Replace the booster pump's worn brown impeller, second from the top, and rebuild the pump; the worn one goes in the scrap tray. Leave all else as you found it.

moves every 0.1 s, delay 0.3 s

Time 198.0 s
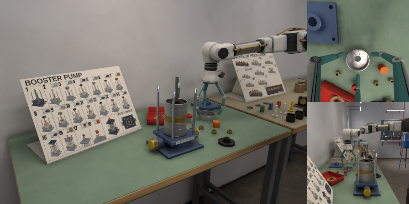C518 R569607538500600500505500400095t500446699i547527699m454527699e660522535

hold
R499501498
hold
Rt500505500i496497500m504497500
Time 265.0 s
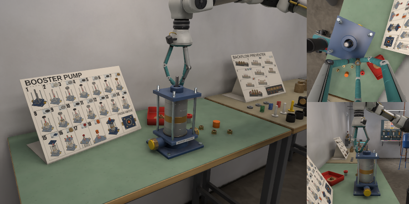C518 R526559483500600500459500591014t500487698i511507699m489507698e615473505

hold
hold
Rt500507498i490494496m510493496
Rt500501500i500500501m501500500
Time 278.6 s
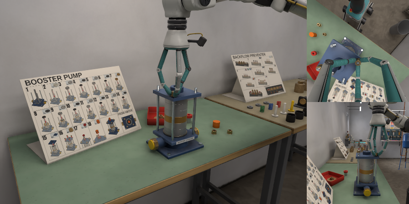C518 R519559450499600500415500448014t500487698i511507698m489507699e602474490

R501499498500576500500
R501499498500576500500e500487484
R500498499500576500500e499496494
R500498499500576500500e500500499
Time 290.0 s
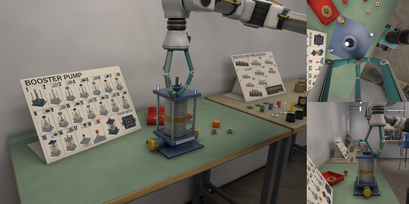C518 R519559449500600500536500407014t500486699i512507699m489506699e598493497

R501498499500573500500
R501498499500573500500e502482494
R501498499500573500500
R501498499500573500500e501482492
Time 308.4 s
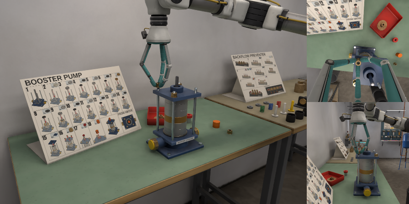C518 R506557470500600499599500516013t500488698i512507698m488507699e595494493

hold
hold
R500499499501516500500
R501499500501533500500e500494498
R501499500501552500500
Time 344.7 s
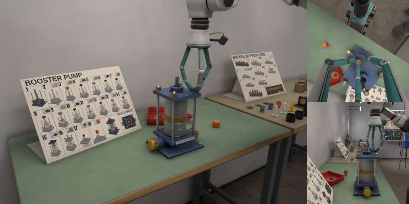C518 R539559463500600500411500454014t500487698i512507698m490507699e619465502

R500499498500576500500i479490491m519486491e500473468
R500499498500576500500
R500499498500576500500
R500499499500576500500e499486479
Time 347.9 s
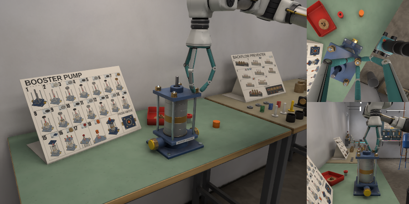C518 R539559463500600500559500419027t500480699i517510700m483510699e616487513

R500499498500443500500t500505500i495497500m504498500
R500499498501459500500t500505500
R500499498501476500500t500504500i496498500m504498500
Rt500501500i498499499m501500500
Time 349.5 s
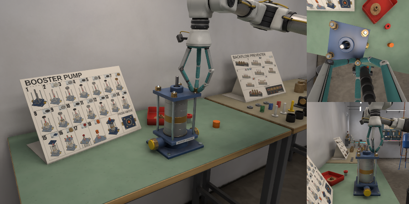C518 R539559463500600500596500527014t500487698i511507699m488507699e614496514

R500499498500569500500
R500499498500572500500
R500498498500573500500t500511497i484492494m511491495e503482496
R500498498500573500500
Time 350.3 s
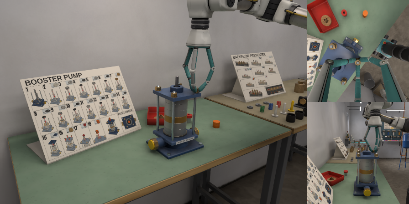C518 R539559463500600500550500413014t500486699i512506699m489507699e616486513

R500499498500573500500t500512496i484492494m513491495e503478491
R500499499500573500500i485493494m512492495
R500499499500573499500i485492494m514491494e503476488
R500499499500573500500t500511496i486492494m513492494
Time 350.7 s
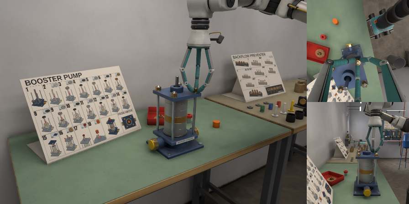C518 R539559462500600500468500405014t500486699i511506699m488506699e617479510

R500499498500573500500t500512496i485491494m514491494
R500499498500573500500e503476485
R500499498500573500500t500511496i486492494m513491494
R500499498500573500500t500512496i483490493m515490493e503473480
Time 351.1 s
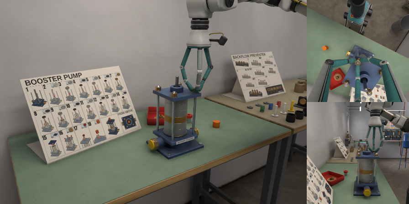C518 R539559463500600500408500462014t500486699i511506699m488506699e618472506

R500499498500573500500t500514495i481489492m517488492
R500499498500573500500t500510496i486491494m513491494e502473476
R500498498500573500500t500510497
R501498498500573500500e501473471
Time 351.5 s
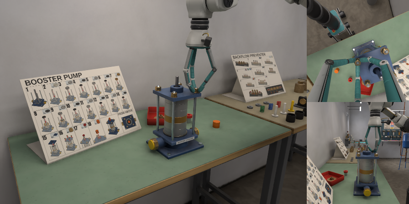C518 R539559463500600500410500544014t500487698i511507699m488507698e619463501

R500498498500573500500t500512496i483490493m515489493
R500498498500567500500t500509497i486492495m512491495e499477468
R500499498500537500500t500503499i495497499m504497499
R500498498500500500500t500499500i501500500m499500500
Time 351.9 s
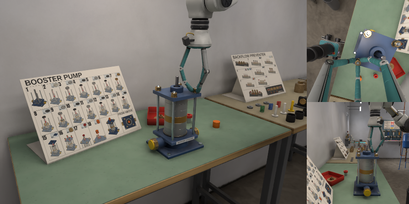C518 R539559463500600500474500597014t500487698i512507699m488507698e620454492

R500499498500465500500t500498500i501501500m498500500
R500499499500444500500t500498500i501500500m498500500e499522528
R500500499500433500500t500497500i501500500m498501500
R500499499500430500500i501500499e498527528
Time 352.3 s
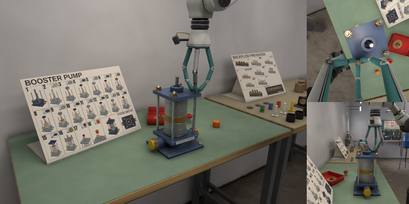C518 R539559462500600500525500597016t500487698i513508700m488508699e620449485

R500499499500429500500i501500499
R500499499500429500500e498527524
R500499498500429500500t500499500i502501500m500501500
R500499498500429500500t500498500i502501500m499501500e498526520
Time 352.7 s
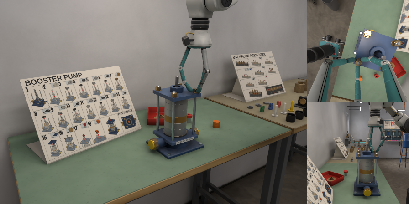C518 R539559462500600499456501590022t500483699i515509700m484508699e620456495

R500500498500429500500t500498501
R500500499500428500500e497527517
R500500499500428500500
R500499498500429500500e496524512
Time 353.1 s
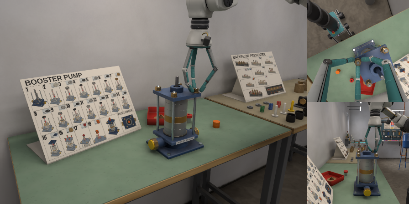C518 R540559462500600500404500529024t500482699i516510699m484509699e619465503

R500499498500429500500
R499499498500429501500e497520509
R499499498500429501500
R500499499500429501500
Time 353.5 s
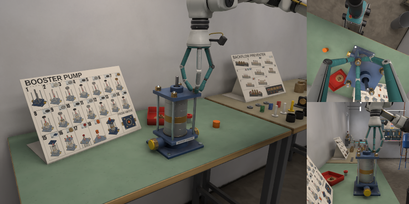C518 R540559463500600500415500448026t500480700i517510699m484510699e618474508

R500499499501429500500e497520507
R500500499501428500500
R500500498501428500500
R500499498500428500500e497519505
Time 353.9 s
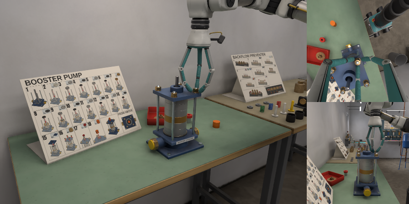C518 R539559462500600500480500402026t500480700i517510699m484510699e617481511

R500499498500429500500
R500499499500429500500
R500499498500429500500e497515503
R500500498500431500500t500503500i498499500m501499500
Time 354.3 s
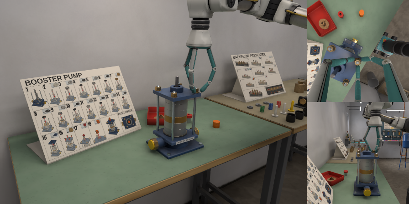C518 R539559462500600500560500420026t500480700i517510699m484510699e616488513

R500499498500443500500t500505500i497498500m503498500
R500500498500458500500t500505500i497498500
R499499499500476500500t500504500i497498500m503498500
Rt500500499i497498501m503498501
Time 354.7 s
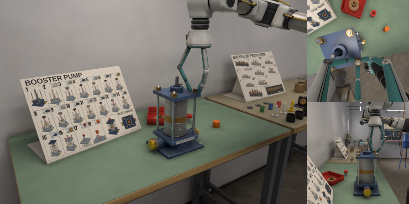C518 R539559463500600500599500489025t500481700i517510699m484510699e615493514

Rt500506498i494496498m506497498
Rt500512496i487492495m512493495
Rt500513496i485491493m513492494
hold
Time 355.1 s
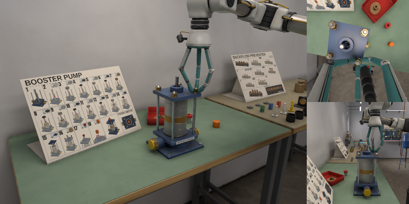C518 R539559462500600499596500527018t500485700i514508700m487507699e614496514

R500499498501508500500
R500499498501523500500e502493500
R500499498500541500500
R501499499500557500500
R501499499500566500500e504486499
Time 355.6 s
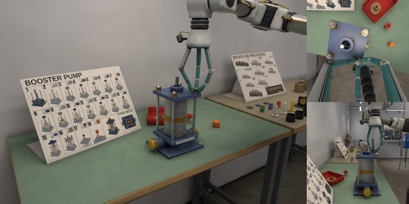C518 R539559462500600500597500525014t500487699i512507699m489507699e614496514

R500499499500571500500
R501499498500573500500t500512496i485492494m513492495e504482497
R501499498500573500500t500514495i483490492m515491493
R501499498500573500500t500512496i485492494m513492495e503481495
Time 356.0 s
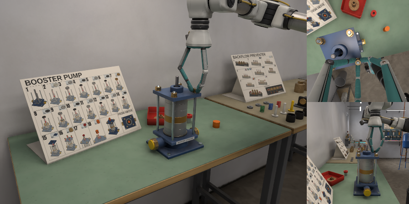C518 R539559462500600500595500469014t500487699i512507699m489506699e615493514

R501499498500573499500t500514495i483490492m515491493
R500499498500573499500t500515495i482489492m518489492e502480493
R500499498500573499500t500516494i480488491m519489491
R500499498500573500500i481488491e503479492
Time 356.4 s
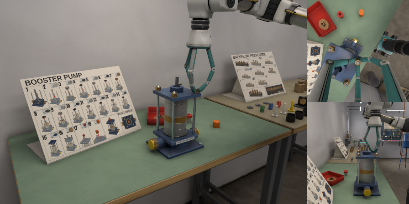C518 R539559463499600500540500408014t500487699i512507699m489506698e617487513

R501499498500573500500t500513495i484490493m516491493
R501499498500573500500t500515495i482489492m518490492e503478490
R500499497500573500500t500513496i484490493m515490493
R500499497500573500500t500515495i482488492m518489492e502477487
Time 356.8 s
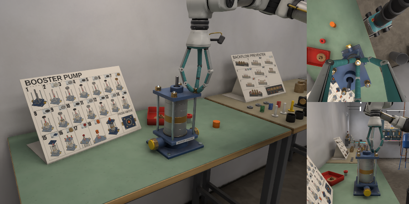C518 R539559463500600500458500409014t500487699i511507698m489506698e617480510

R500499498500573500500i481488491m519488491e501476485
R500499498500573500500
R500499498500573500500e502475482
R500499498500573500500
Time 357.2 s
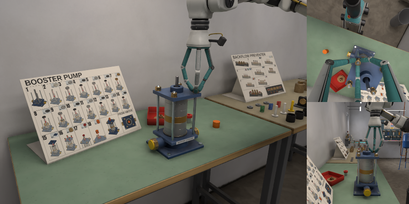C518 R539559463500600500404500472014t500487698i511507698m488506698e618472507

R500499498500573500500e502473478
R500499498500573500500
R500499498500573500500e501473473
R500499498500573500500
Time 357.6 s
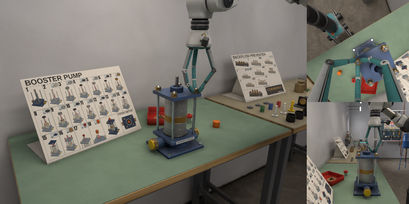C518 R539559463500600500416500554014t500487698i511508698m489506698e619463501

R500499498501573500500e500474467
R500499498501553500500t500508498i490493496m509494497
R500499498501518500500t500501500i499500500m500500501
R500499499500480500500t500499500i500501500m499500500e500508511
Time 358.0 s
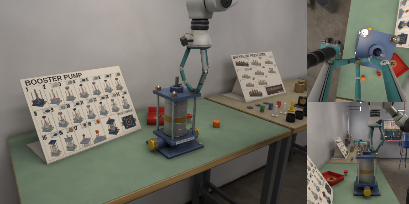C518 R540559462500600499485501599014t500488698i512508698m489507698e620454492

R500499499500451500500t500498500i501501500m498500500
R500499499500435500500t500498499i501500499m498500499e499526530
R499499499500427500500t500498500i502500500m498502500
R499499499500425500500t500498500e498530529
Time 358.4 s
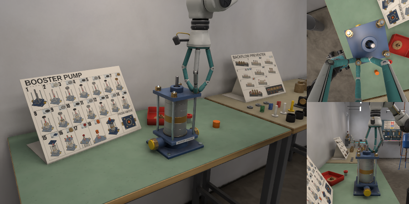C518 R539559462500600500520500598017t500487699i513509699m488508699e620450487

R499499499500425500500m500501499
R500499499500425500500t500498500m500501500e497528522
R500500498500425500500t500498500i501500500m499500500
R500500499500425500500m498501501e497527518
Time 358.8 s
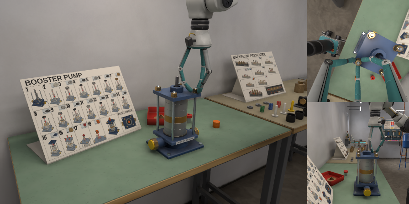C518 R539559462500600500444500583022t500484699i515510699m485509699e620459497

R500500498500425500500t500498501
R500499499500425500500e498525515
R500499498500425500500i501500500
R500499498500425500500e496524511
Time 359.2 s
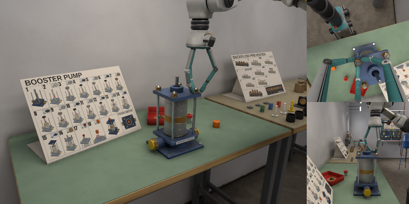C518 R539559462500600500400500510024t500481699i516510699m484509699e619469505

R500500498500425500500
R500499499500425500500e496522508
R500499499500425500500
R499499499501425500500e498520507
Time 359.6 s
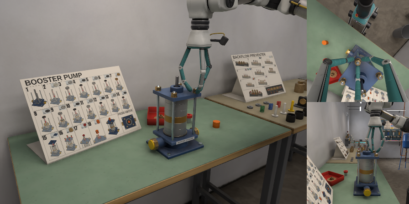C518 R539559462500600500429500430027t500480700i517510699m483510699e618477509

R500500498500425500500
R500499498500433501500t500505500i496498501m503498501e498516505
R500500498500448500500
R500499499500466500500t500505500i496498500m504498500
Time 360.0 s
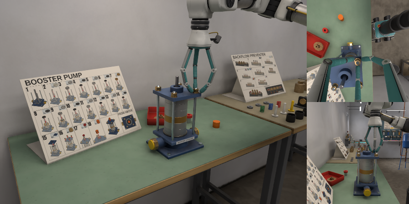C518 R540559463500600500508500400027t500480700i517510699m483510699e617485512

Rt500502499i497498499m503498499
Rt500507497i491495496m509495496
Rt500514495i484490493m516490493
Rt500518493i479488490m521488490
